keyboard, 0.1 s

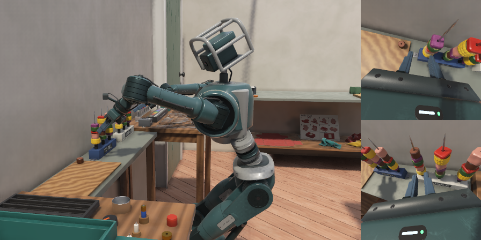R -254 314 1769, -84 50 -21, -24 1 97, 16. L -351 338 1400, -68 73 12, 17 -1 99, 40. Base. Camera 1264, 0 21 98, 100 0 0

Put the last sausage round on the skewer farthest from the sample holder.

L> a13 f17 s10
